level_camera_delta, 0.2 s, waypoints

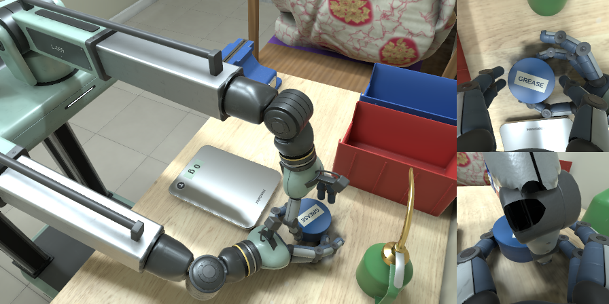R 134 601 336, 85 21 49, 52 -12 -85, 92, tips 0 -63 146, 12 61 147, -12 30 147. L 131 575 346, 24 96 -15, -64 5 -76, 89, tips 0 52 146, 12 -54 147, -12 -53 147. Camera 624, -5 74 67, 100 6 0

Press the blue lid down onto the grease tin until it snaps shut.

R500500500501501501499t500501500i500500500m500500500 L500484500500500500503t500503500i500501500m500500500
